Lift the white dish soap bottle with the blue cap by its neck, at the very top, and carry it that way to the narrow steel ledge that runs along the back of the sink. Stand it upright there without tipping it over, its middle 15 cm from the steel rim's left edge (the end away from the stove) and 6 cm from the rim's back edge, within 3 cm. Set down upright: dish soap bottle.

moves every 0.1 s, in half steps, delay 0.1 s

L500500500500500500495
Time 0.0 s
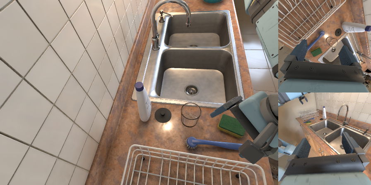C554 R664600500423507437437486576094e768653483 L536601286458590510456470584094e575561379

L491500515498504501500
L477500538494512500490
L462500564491520499500
L448502583489526500495
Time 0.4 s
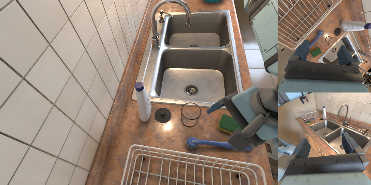C554 R664600500423507437437486576094e769653483 L533601292458590510461472588084e577562382

L440502590487528501500
L438504591485528500496
L438504589485528500500
L437506587487528501495
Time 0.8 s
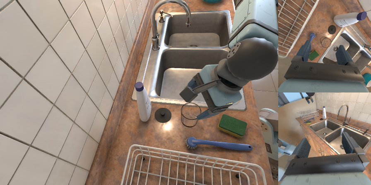C554 R664600500423507437437486576094e768653483 L520602311461591509480482596075e584567393

L433508584487528501500
L431510583487530501495
L428514578487530501500
L425518570487528501495
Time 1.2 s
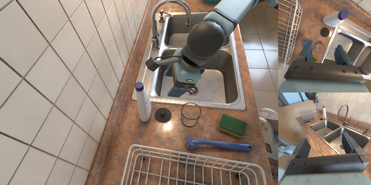C554 R664600500423507437437486576094e769653483 L505604330462592509502492600065e588573399

L430520555489524500500
L441522536492518501500
L461514516494512502500
L486506504
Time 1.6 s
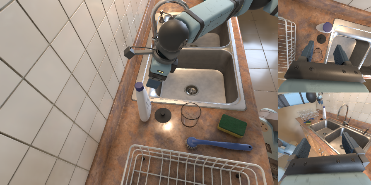C554 R664600500423507437437486576094e769653483 L491608341464593507519500598060e587579398

hold
L502498499
hold
hold
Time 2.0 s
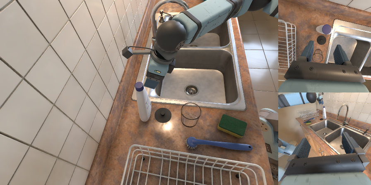C554 R664600500423507437437486576094e768653483 L490608341463593507520500598060e586579397

L487514501
L476528504
L466544506
L462550507
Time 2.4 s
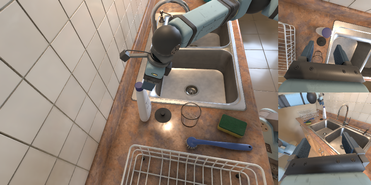C554 R664600500423507437437486576094e768653483 L486613341463593507520500598060e585581396

L468550507
L474544506
L482534503
L490522502
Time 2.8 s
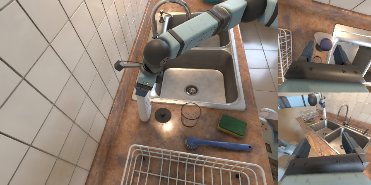C554 R664600500423507437437486576094e768653483 L480623343463593507520500598060e581587393

L496510500
hold
hold
L501500502500500500460
L501500502500500500460
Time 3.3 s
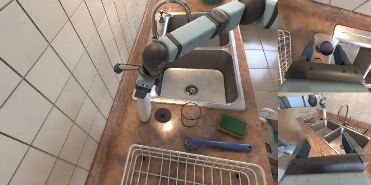C554 R664600500423507437437486576094e768653483 L479625343463593507520500598060e581588392

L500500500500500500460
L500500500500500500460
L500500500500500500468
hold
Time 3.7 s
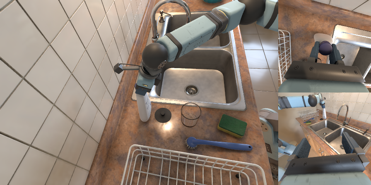C554 R664600500423507437437486576094e768653483 L479625343463593507520500598031e581588392

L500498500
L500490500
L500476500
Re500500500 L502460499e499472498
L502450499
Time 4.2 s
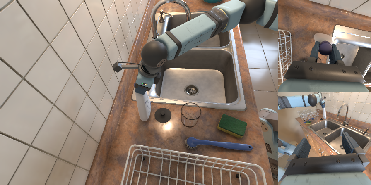C554 R663600500423507437437486576094e768653483 L478623343464593507520500598031e581587392

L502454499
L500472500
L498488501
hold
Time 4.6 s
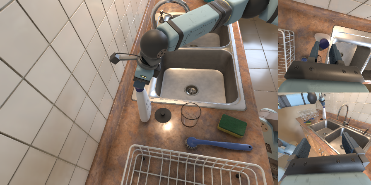C554 R664600500423507437437486576094e768653483 L479614343463593507520500598032e581582392

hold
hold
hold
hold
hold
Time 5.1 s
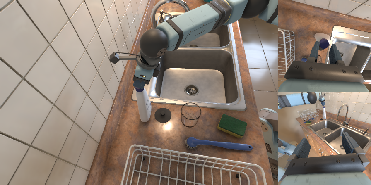C554 R664600500423507437437486576094e768653483 L479614343463593507520500598032e581582392

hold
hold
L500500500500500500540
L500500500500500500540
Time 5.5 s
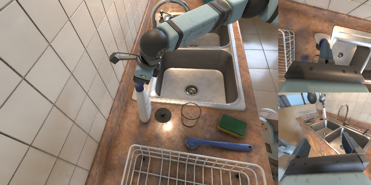C554 R664600500423507437437486576094e768653483 L479614343463593507520500598000e581582392

L500500500500500500540
L500500500500500500540
L500500500500500500528
hold
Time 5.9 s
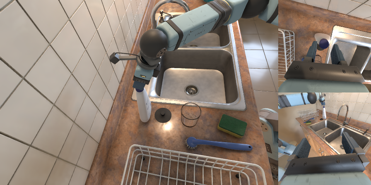C554 R664600500423507437437486576094e768653483 L479614343463593507520500598050e581582392

L500502500
L504514498
L507530495
L505542496
